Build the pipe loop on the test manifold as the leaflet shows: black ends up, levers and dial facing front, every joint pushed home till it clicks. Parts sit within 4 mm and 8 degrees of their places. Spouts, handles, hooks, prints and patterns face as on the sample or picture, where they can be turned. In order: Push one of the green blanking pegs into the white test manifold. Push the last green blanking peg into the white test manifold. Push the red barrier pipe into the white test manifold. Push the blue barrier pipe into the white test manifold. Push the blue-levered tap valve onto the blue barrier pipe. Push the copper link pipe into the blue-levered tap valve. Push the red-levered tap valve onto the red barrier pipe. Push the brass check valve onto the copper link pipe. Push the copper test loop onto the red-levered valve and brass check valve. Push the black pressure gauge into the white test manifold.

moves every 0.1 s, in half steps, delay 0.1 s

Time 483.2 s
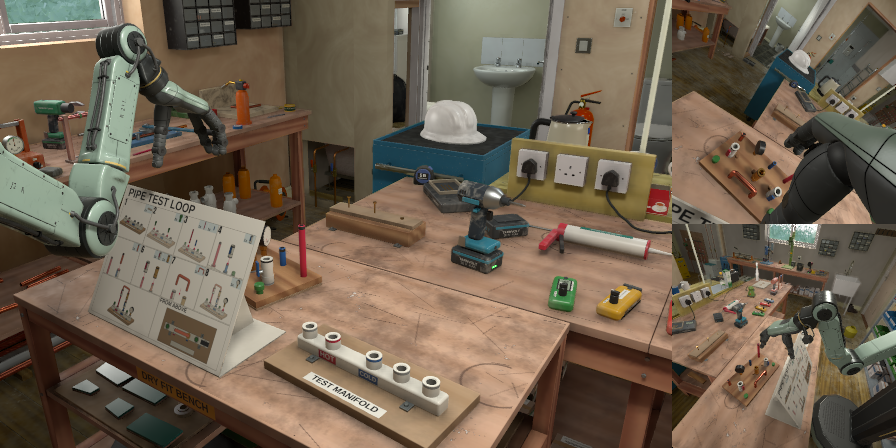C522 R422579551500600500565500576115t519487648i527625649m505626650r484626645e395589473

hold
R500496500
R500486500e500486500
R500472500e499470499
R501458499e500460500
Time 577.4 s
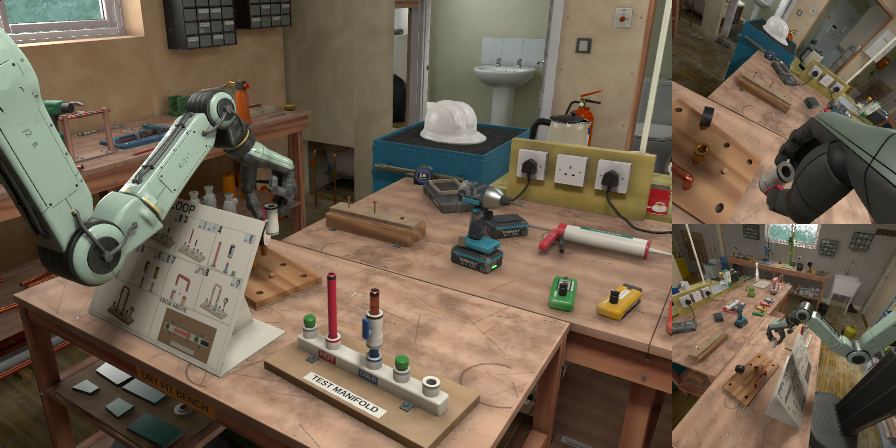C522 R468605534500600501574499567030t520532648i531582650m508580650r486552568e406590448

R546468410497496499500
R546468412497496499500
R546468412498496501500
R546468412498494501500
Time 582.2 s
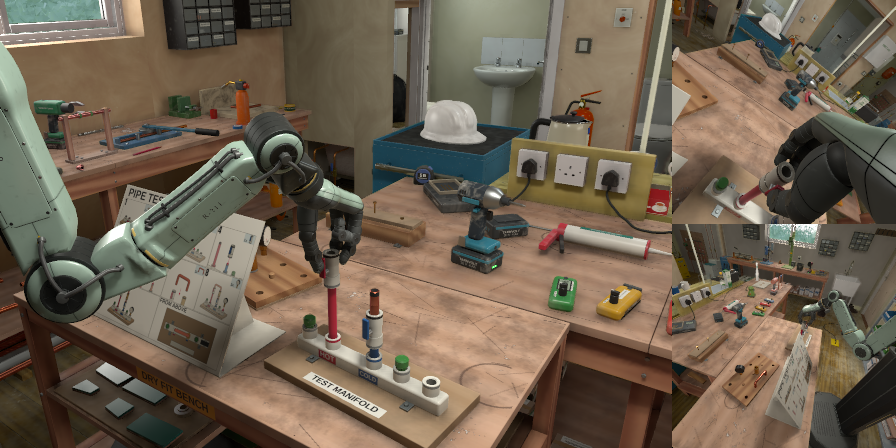C522 R498605474502600501566498575032t520530649i531582650m508580649r486552568e408592430

R498500501t500500499i500501500m500501500
R500498500t500500499i500501500m500501500
Rt500498500i500503500m500503500
Rt500494500i500507500m500508500r500499503
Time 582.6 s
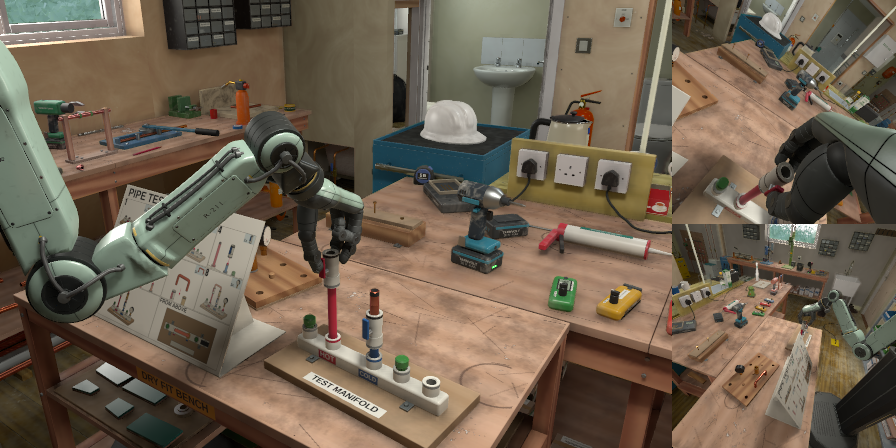C522 R498605474501600501566498575036t519528648i531584650m508582650r486552568e409592430

Rt500491501i500509500m500512500r500499506
Rt500493500i500506500m500508500r500499506
R500500500i500502500r500499507
R500498500t500502500i500498500m500498500r501498507
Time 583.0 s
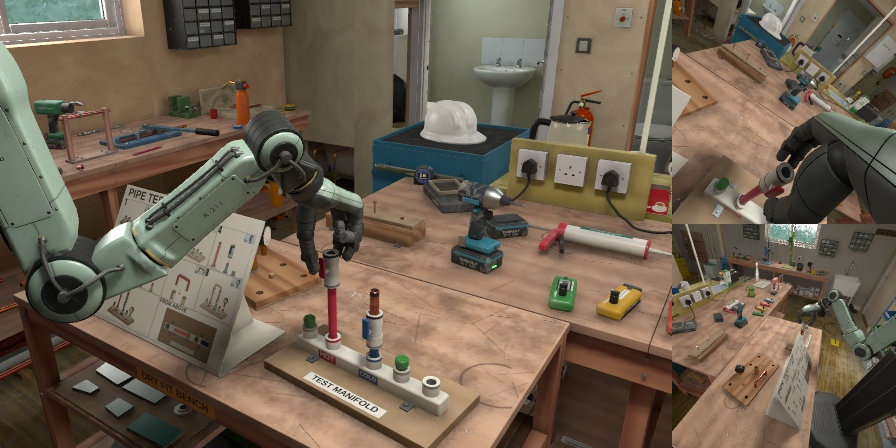C522 R498605475501600501566498575053t519520648i531592650m508593650r486550575e409592430

R500486500t500507500
R499474503t500502500i500499500m500499500
R496466514498504501500t500503500i500498500m500498500
R493466533499512503500t500498500i500499500m500499500
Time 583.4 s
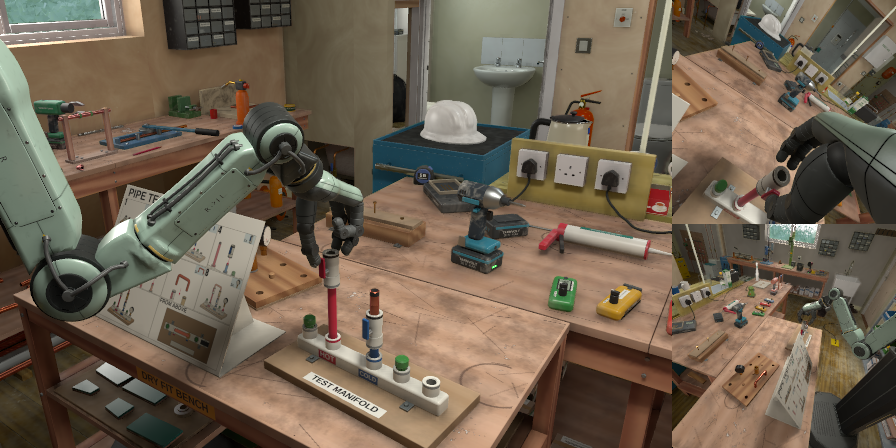C522 R497600476501600501567499574048t519524648i531590650m508591650r487549580e411591431

R485486562499520503500
R479508585499528503500
R473520595499530503500
R469526595499530503500
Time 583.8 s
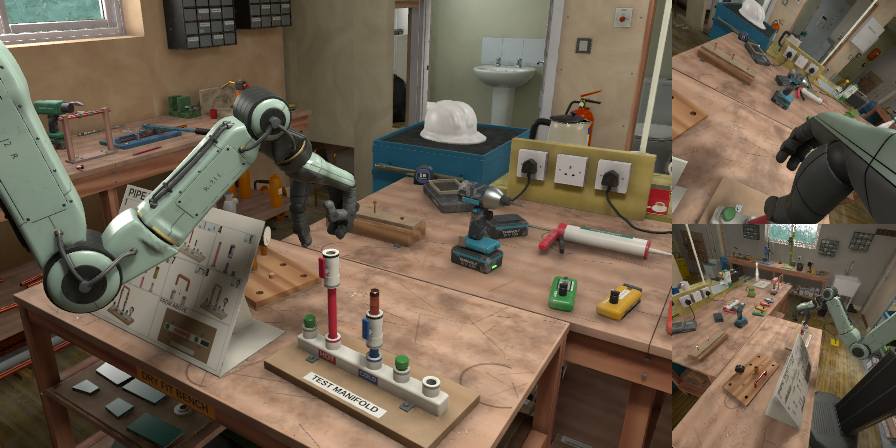C522 R493600493499600500580501560048t519523648i531590650m508590650r487549580e410591437

R467528592499530503500
R468528589501528502500
R466530590501528502500
R462530590499528503500
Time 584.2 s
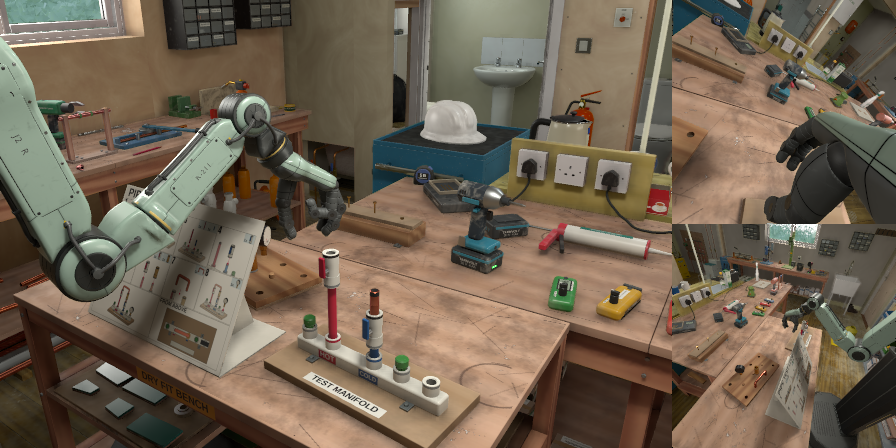C522 R486607513496600500592503540048t519523648i531590650m508590650r487549580e408590444

R458530588499528503500
R457530586502528504500
R456530584502526504500
R453530583499526503500
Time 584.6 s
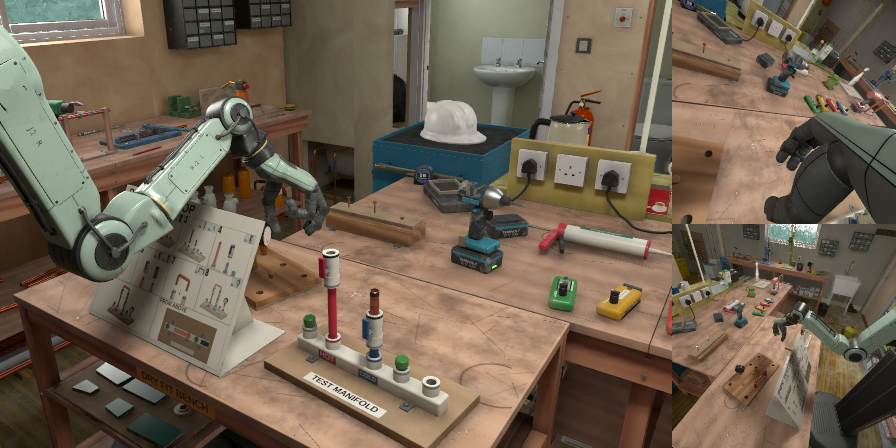C522 R476614533494600500598506519048t519523648i531590650m508590650r487549580e408587455

R451530582499526503500
R450530581501526502500
R447532580502526504500
R446532578500526504500
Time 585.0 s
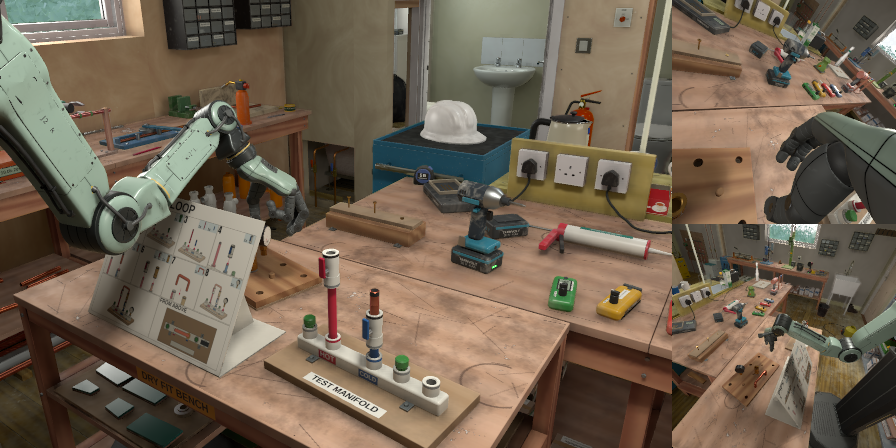C522 R464621551492600501600508498048t519523648i531590650m508590650r487549580e407582469

R444534575499526503500
R442536571499524503500
R450536560501520502500
R461532546501516502500
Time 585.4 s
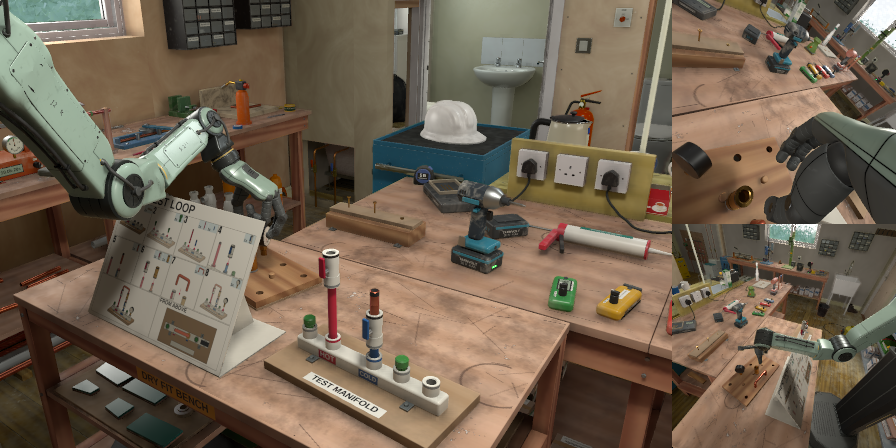C522 R454628565491600501598509482048t519523648i531590650m508590650r487549580e406575481

R476530526501510502500
R490526512501504502500
R499514503
R500504500
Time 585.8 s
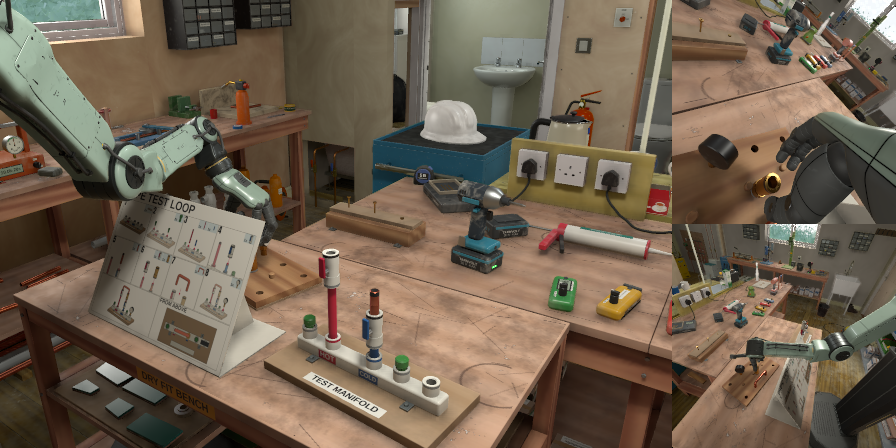C522 R449634571490599502596510475048t519523648i531590650m508590650r487549580e405570489

hold
hold
R502522499t500501500i500498500m500499500
R501542497t500504500i500495500m500495500
R501540497
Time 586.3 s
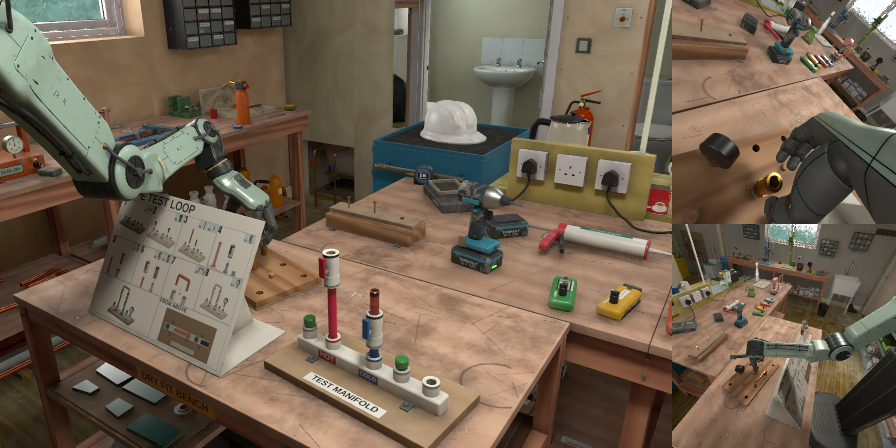C522 R449637571490599502596510475048t519523648i531589650m508590650r487549580e405570489

R500528500t500504500i500495500m500495500
R500514500t500503500i500495500m500495500
Rt500503500i500495500
Rt500503500i500495500m500495500
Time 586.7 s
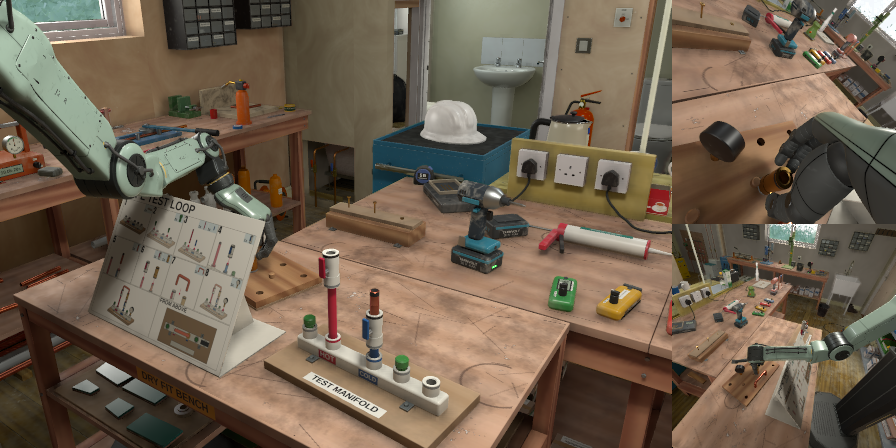C522 R449643570490599502596510475036t519527648i531582650m508582650r487549580e405569490

Rt500504500i500495500m500495500
Rt500504500i500495500
Rt500504500i500495500m500495500
Rt500504500i500495500m500495500
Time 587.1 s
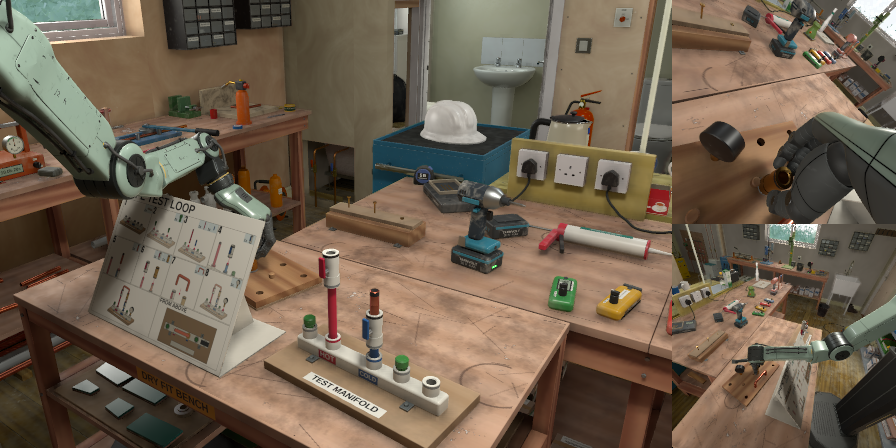C522 R449643570490599502596510475026t520532648i531576650m508577650r487549580e405569490

Rt500504500i500497500
Rt500499500i499500500m500495500
Rt501508498i499496498m500497498r500500499
Rt502517496i498491497m500494497r500500496
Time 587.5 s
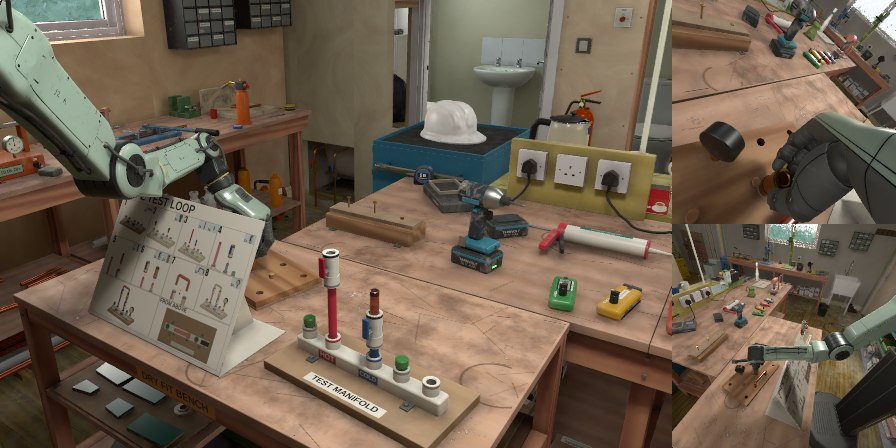C522 R449643570490599502596510475022t519532649i531574650m508573650r487549580e405569490

Rt502518495
Rt501516496i499492498r500500496
Ri499491498m499493498r500500497
R500498500m499493497r500500497
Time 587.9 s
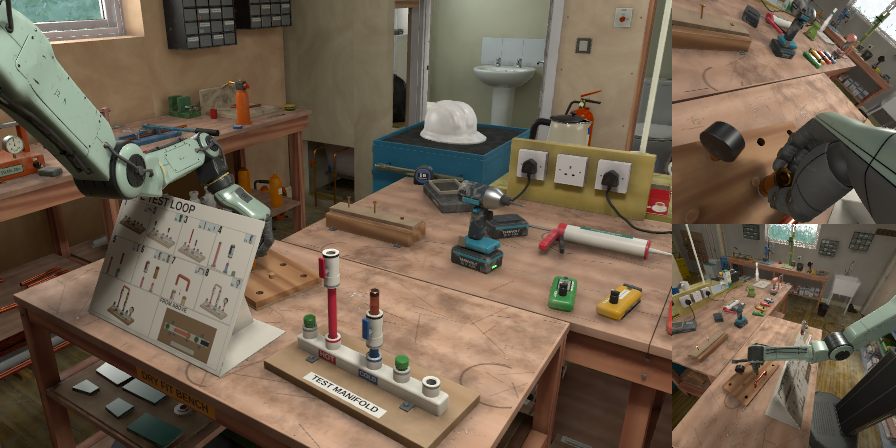C522 R449643570490599502596510475019t519535648i531573650m508573649r487549576e405569490

R501488502t502515496r500500497
R502474499r500501497
R509458491r500501497
R523448479500498500500i498491497r500501497
